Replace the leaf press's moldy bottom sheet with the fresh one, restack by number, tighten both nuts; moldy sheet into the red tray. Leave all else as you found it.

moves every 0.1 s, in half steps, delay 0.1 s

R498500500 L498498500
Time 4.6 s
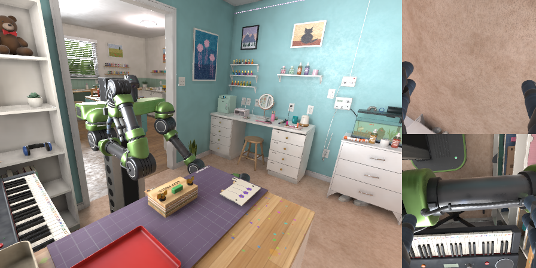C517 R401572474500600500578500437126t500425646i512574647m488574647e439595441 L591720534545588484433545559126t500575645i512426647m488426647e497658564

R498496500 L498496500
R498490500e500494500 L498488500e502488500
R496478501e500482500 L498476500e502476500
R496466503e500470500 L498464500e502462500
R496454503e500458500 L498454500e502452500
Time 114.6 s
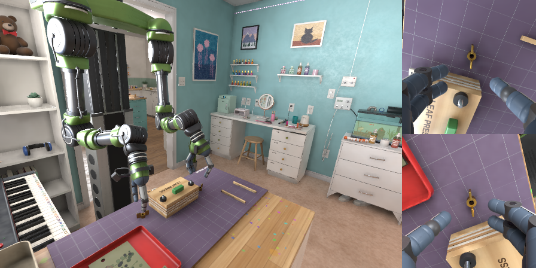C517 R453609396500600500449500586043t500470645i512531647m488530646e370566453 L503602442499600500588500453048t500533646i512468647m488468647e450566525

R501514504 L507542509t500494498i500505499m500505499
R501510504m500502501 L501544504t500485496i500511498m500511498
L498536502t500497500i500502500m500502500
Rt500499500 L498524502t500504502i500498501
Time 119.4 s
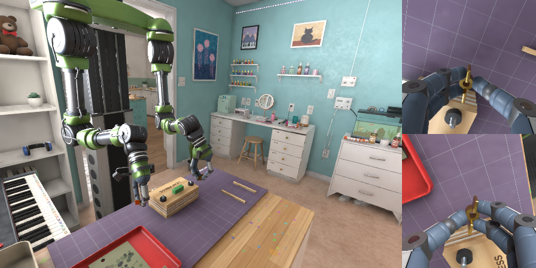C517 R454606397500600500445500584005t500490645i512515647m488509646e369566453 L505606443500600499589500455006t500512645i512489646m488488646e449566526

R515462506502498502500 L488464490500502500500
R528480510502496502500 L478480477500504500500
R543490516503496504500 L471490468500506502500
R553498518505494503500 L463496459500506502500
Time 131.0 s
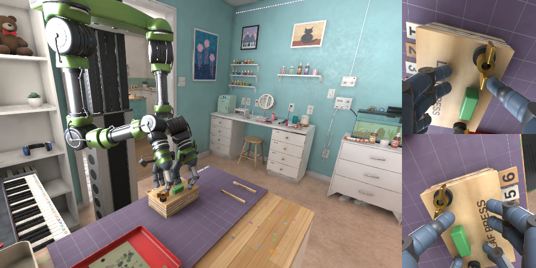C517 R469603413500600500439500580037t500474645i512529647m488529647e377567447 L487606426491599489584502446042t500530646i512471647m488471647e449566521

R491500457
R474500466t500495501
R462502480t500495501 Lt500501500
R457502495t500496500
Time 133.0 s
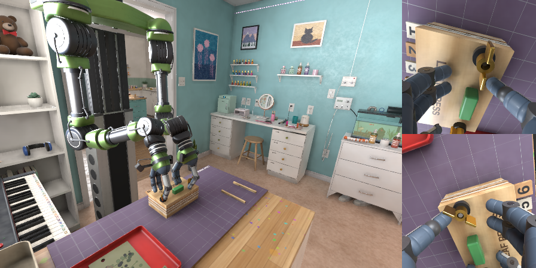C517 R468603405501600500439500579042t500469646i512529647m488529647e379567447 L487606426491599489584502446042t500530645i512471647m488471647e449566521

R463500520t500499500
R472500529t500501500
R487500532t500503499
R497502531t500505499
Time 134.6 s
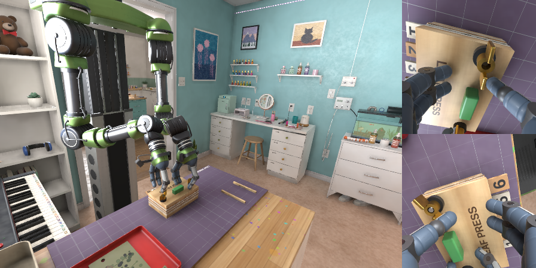C517 R466603414500600500440501580036t500476644i512529647m488529647e374567448 L487606426491599489584502446042t500530646i512471646m488471647e449566521

Rt500491502
Rt500491502
Rt500491502 Lt500499500
Rt500490501
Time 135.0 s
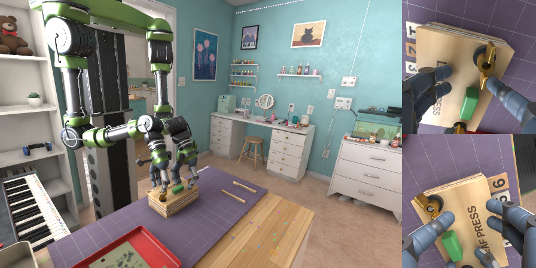C517 R466603415500600499440501580038t500474645i512529647m488529647e374567448 L487606426491599489584502446042t500530646i512472647m488471647e449566522

R508502499t500490501 Lt500499499
Rt500490501
Rt500490501 Li500493502
hold
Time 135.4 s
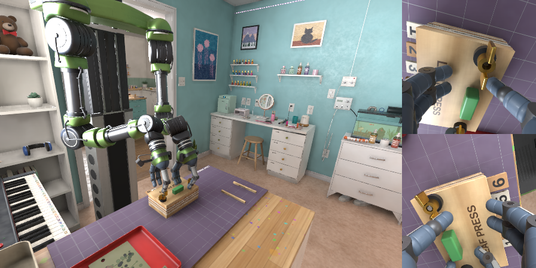C517 R466603415500600500440501580040t500472645i512529647m488529647e374567448 L487606426491599489584502446041t500530645i512472646m488471647e449566521

Rt500490501
hold
Rt500490501 Lt500501501
hold
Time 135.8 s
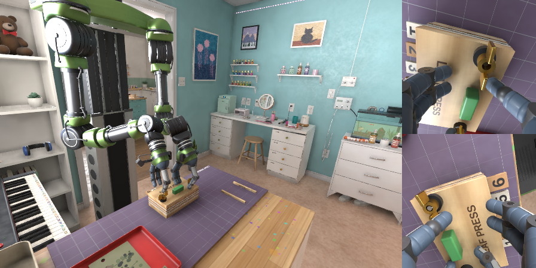C517 R466603415500600500439501580041t500471645i512529647m488529647e374567448 L487606426491599489584502446041t500529645i512471646m488471647e449566521

Rt500490501 Li500492503
hold
Lt500502500
hold
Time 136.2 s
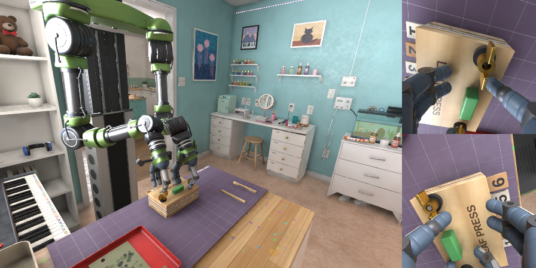C517 R466603415500600500439501580042t500470645i512529647m488529647e374567448 L487606426491599489584502446041t500529645i512471646m488471647e449566521

R503500495
R493500493 Lt500502501
R485494492 L501518504t500502501
R485480492 L499512504
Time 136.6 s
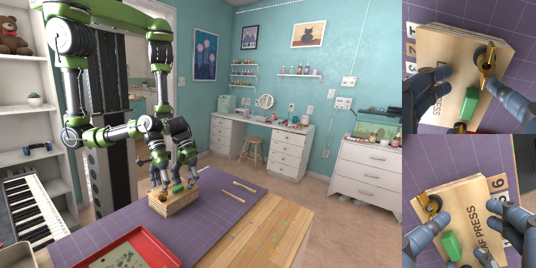C517 R465603415500600500439500579044t500468646i512529647m488529647e373567448 L487606426491599489584502446041t500529645i512471646m488471647e449566521

R497470494502500500500t500495501 L499504504t500503501i500492504
R511470494504498497500t500498501 L499490504
R527476494507494493500t500503501 L499478506
R541486492512492488500t500504500 L502472510501498496500t500499499i500493501
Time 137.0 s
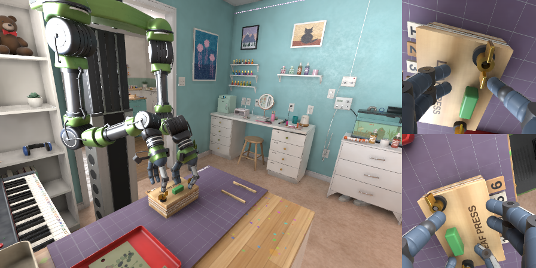C517 R465599413501600501439500579049t500463647i512529647m488529647e373567448 L487605426491599490584502446045t500532646i512467649m488471647e449566521

R549492490514490486500t500506499 L506474513507498493500i500503498
R541498492512492488500t500505499 L516484522514496488500i500506497
R531504493509494491500t500504499 L520492525518494485500i500506497
R516512496 L518498522514496488500i500504498
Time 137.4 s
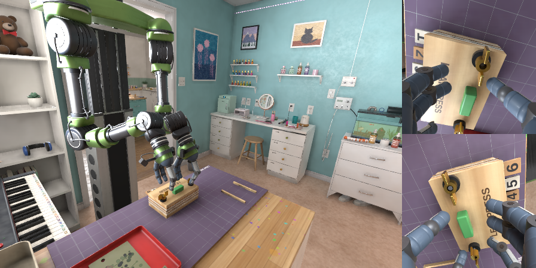C517 R473598412508599509435498576043t500468646i512529647m488529647e378567447 L489602429495600494585501448043t500530645i512468648m488471647e449566521

R506518499502498498500 L508500515509498493500
R500526502
R499530504
R498532502
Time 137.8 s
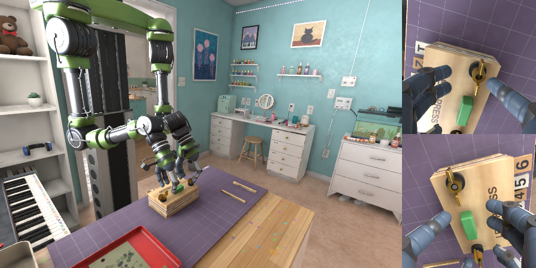C517 R475601411509599511434498575042t500470646i512529647m488529647e379567447 L491602431500600500586500449042t500530645i512471646m488471647e449565520

R498532502
R498530502
R498526502
R498520502
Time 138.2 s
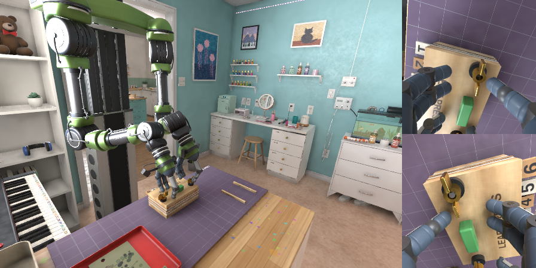C517 R475607412509599511434498575042t500470646i512529646m488529647e378567447 L491602431500600500586500449042t500530645i512471646m488471647e449565520

R498518502 L498500500
L491500495
R498518500 L485500492
L479500493
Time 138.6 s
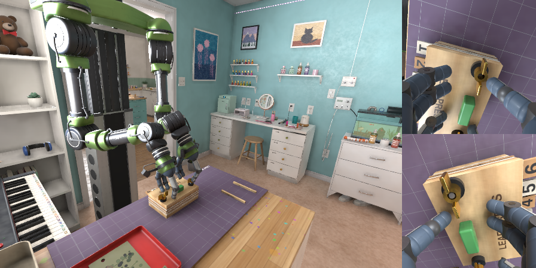C517 R475607412509599510434498575042t500470645i512529646m488529647e378567447 L490602431500600500586500449042t500530645i512471646m488471647e449565520

L478500499
Ri500499502 L476500504
L479500509
L480500513
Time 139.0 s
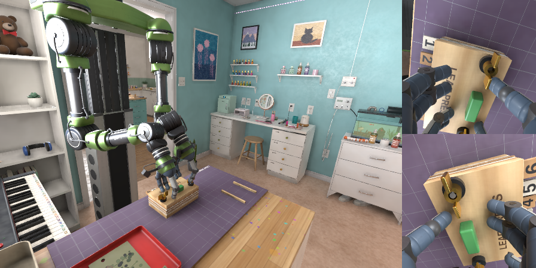C517 R475607411509599510434498575042t500470645i512530646m488529647e378567447 L486602431500600500586500449044t500533645i512471646m488471647e448565520

L482500515t500497500
L486500514t500496500
Rt500499501i500498503 L492500513t500495500
Lt500495500
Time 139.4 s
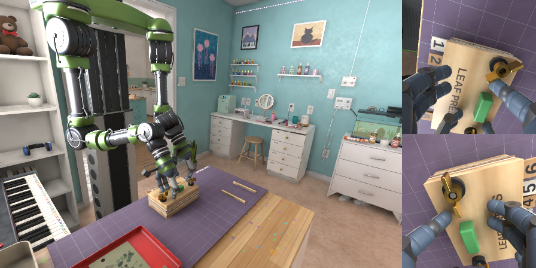C517 R475607411509599511434498575042t500470645i512530646m488529647e378567447 L484602433500600500586500449044t500533646i512471646m488471647e447566523

L499500506t500495500
hold
Lt500497499
hold
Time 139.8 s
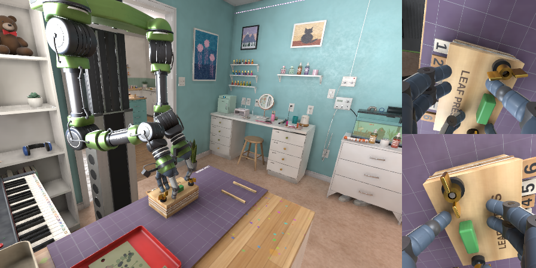C517 R475607412509599511434498575042t500470646i512529647m488529647e379567447 L483602434500600500586500449041t500529646i512471646m488471647e447566524

L500500502
L500498510
Ri500500502 L499498520t500499500
L504500528
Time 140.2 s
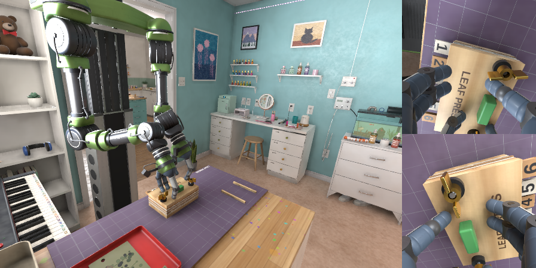C517 R475607411509599511434498575042t500470646i512529647m488529647e379567447 L483602435500600500586500449040t500528645i512471646m488471647e447566524

L513500530t500500499
L526502526t500501500
Rt500501500 L537502518
L543502505
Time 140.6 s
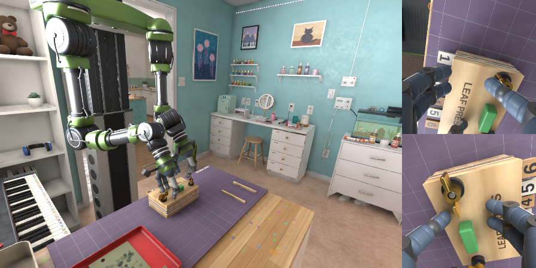C517 R475607412509599511434498575042t500469646i512528647m488529647e379567447 L486602439500600500586500449039t500528645i512471646m488471647e446567528

Ri500501502 L543502489t500503501
L534500470
L522500460t500504501
L503500455t500504501
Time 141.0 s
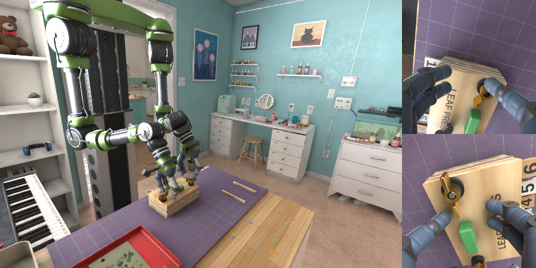C517 R475607412509599511434498575042t500469646i512528647m488529647e379567447 L492602438500600500586500449040t500528645i512471646m488471647e448566526

L487500457t500504501
Ri500502502 L468502466t500504500
L458500480
L453502499
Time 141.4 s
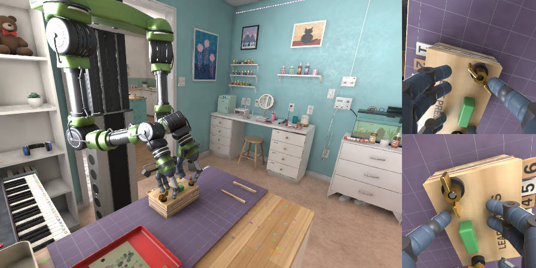C517 R475607411509599511434498575042t500470646i512529647m488529647e379567447 L490602431500600500586500449045t500533646i512471646m488471647e449565520

L458500517t500498500
Rt500501500 L471500533
L484500541500500500500t500495499
L503502544t500493499
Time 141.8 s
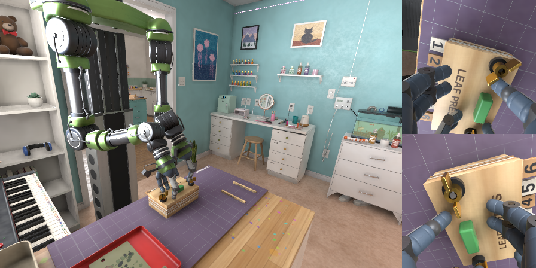C517 R475607411509599511434498575042t500470646i512529647m488529647e379567447 L484602433500600499586500449048t500536646i512471646m488471647e447566523

L521502543t500493499
L535502533
L545502515t500498500
L546502495
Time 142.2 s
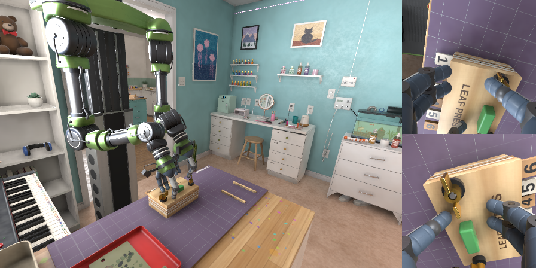C517 R475607411509599511434498575041t500470646i512529646m488529647e379567447 L486602440500600500586500449039t500527645i512471646m488471647e446567528

L541502477t500502501
L527502463t500503501
L512500458t500505501
Rt500501499i500502502 L491500457t500505501
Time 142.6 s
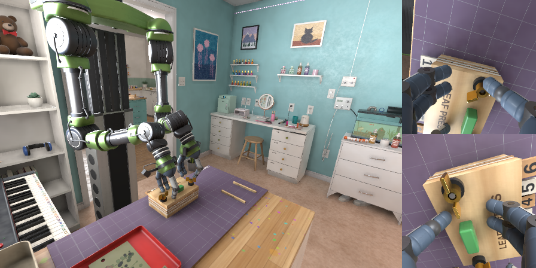C517 R475607411509599511434498575041t500470646i512529646m488529647e379567447 L493602436500600500586500449038t500526645i512471646m488471647e448566525

L476500463t500505500
Ri500502502 L462500476t500504500
Ri500503502 L454500493
L457500513
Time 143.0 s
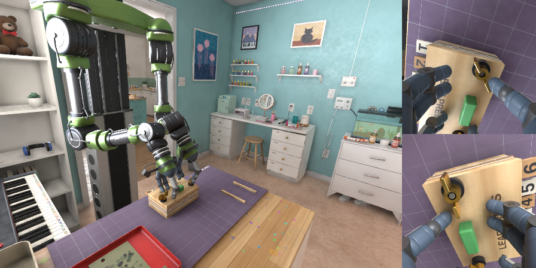C517 R475607411508599511434497575041t500471645i512529646m488529647e379567447 L489602431500600500586500449045t500533646i512471646m488471647e449565520

Rt500500501 L464502528t500498500
Rt500499501 L480502540t500496500
L495502545t500494500
Rt500498501 L515502544
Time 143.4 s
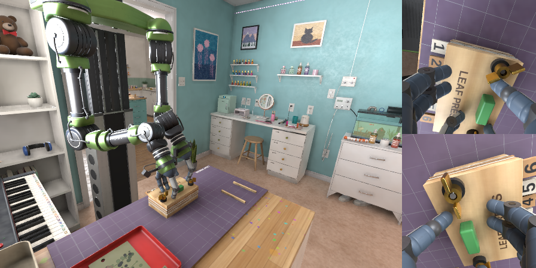C517 R475607411508599511433497575040t500471645i512529646m488529647e379567447 L483602434500600499586500449047t500535646i512471646m488471647e447566524

R496518503i500502503 L532504539t500494499
Rt500498501 L544502522
Rt500498501 L547502503
L544502483t500502500
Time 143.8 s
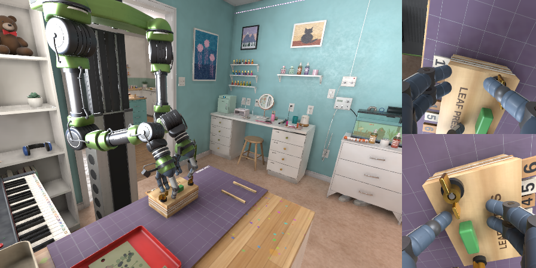C517 R475607412509599511434498575041t500470645i512528646m488529647e379567447 L488602440500600500586500449038t500526645i512471646m488471647e446567529

Ri500504503 L534502468t500504501
L518502457t500505501
L499502456t500506501
Ri500505503 L479500459t500506501
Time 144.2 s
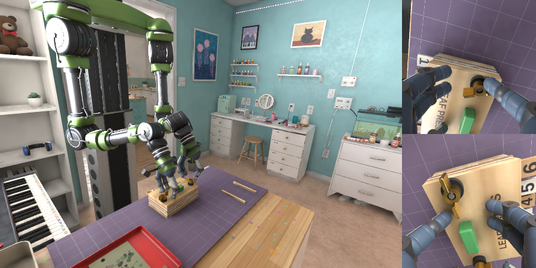C517 R475607412509599511434498575041t500470646i512528646m488529647e379567447 L493603435500600500586500449039t500527645i512471646m488471647e449566524

Rt500498501 L465500471
Rt500498500 L457500486
L457500507
Rt500497500 L463500524t500498500
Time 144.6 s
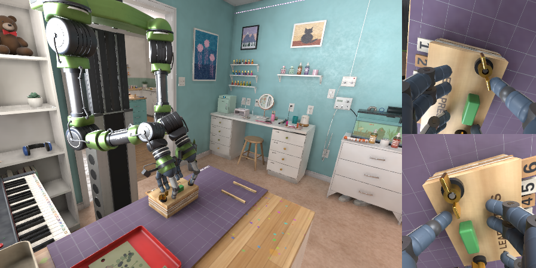C517 R475607411509599511434498575041t500471646i512528647m488529647e379567447 L487603431500600500586500449046t500534646i512471646m488471647e449565520

L475500536t500497500
Ri500506503 L490502542t500495499
L507502545t500494499
L527504542t500493499
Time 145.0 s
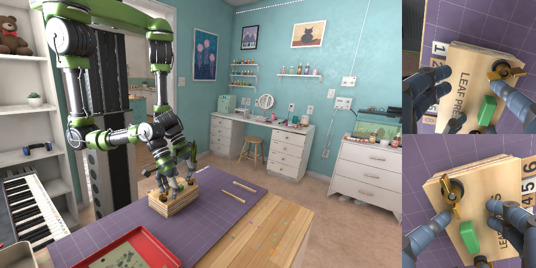C517 R475607411508599511434497575042t500469645i512528647m488529647e379567447 L483602434500600499586499449047t500535646i512471646m488471647e447566525

L541502530
L548502509
Rt500499501i500507502 L547502491
L538502472t500503500
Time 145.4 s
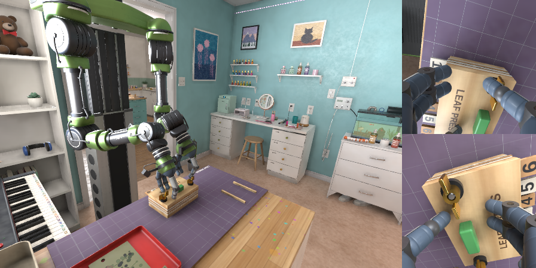C517 R475607412508599511434497575043t500469645i512528647m488529647e379567447 L489603440500600500586500449037t500525645i512471646m488471647e446567529

L522502460t500505501
Rt500500501 L503502455t500506501
Rt500499500 L485500458
Rt500499500 L471500468t500504501
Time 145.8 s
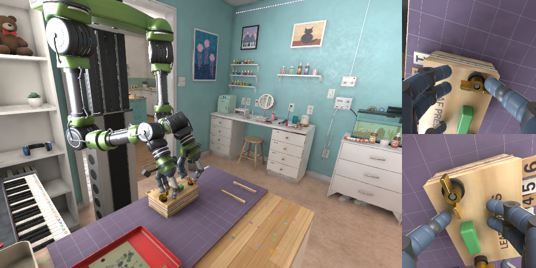C517 R475607411509599510434498575042t500470646i512529646m488529647e379567447 L492603434500600500586500449041t500529645i512471646m488471647e449566523

L461500482t500503500
Ri500506503 L459500498t500501500
L463500512
L473500520t500497500
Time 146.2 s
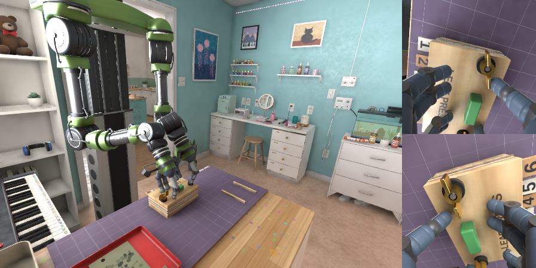C517 R475607411509599511434498575042t500470645i512529646m488529647e379567447 L487603431500600500586500449046t500534646i512471646m488471647e448565520

L482502525
L490502526t500494499
L494502527t500493499
L500502528t500492499
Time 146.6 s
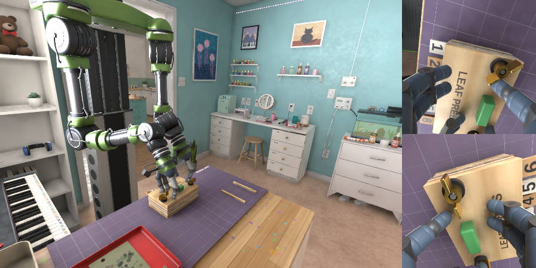C517 R475607411509599511434498575042t500470645i512529646m488529647e379567447 L483603434500600499586500449047t500535646i512471646m488471647e447566524

L506502527t500492499
L512504526t500491498
Ri500505503 L516504528
L518504526t500494499
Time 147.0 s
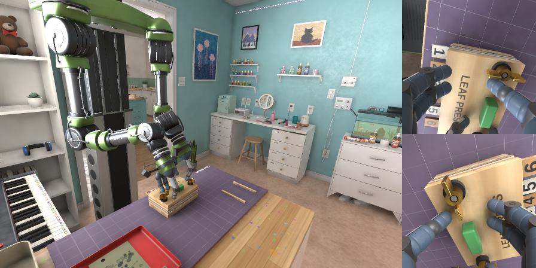C517 R475607411509599511434497575042t500470645i512530646m488529647e379567447 L484603437500600499585500448041t500529645i512471646m488471647e446567527

L517502520t500497500
Rt500499501i500505503 Lt500500501
Lt500503501
Lt500506501
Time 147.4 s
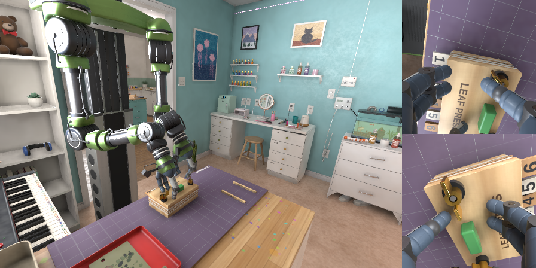C517 R475607411509599511434498575042t500469646i512529646m488529647e379567447 L485603439500600499585500448035t500523644i512471646m488471647e446567529

Lt500507501
Lt500508501
Lt500509502
Lt500510502
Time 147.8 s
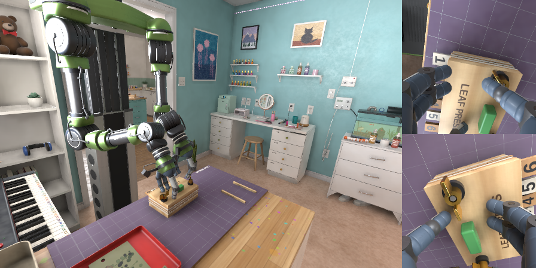C517 R475607411509599511434498575042t500469646i512529647m488529647e379567447 L485603439500600499586500448037t500525644i512471646m488471647e446567529

Lt500510502
Lt500511502
Rt500500499 Lt500511502
Lt500512502
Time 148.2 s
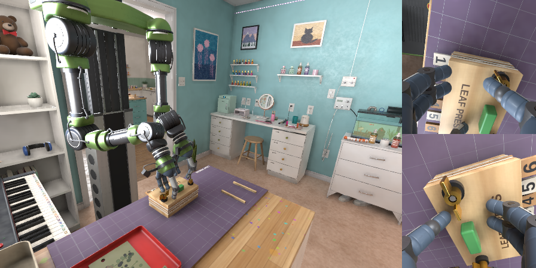C517 R475607412509599511434498575043t500469646i512529647m488529647e379567447 L485603439500600499586499448038t500526645i512471646m488471647e446567529

Rt500501499
Rt500501500 Lt500512501
Lt500513501
Ri500507503
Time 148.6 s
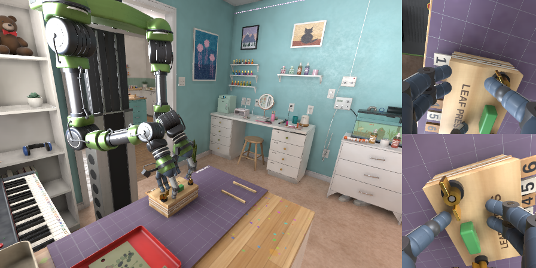C517 R475607412509599511434497575041t500470645i512528646m488529647e379567447 L485603440500600499586499448040t500528645i512471646m488471647e446567529

Lt500513501
hold
Ri500508503 Lt500513501
hold
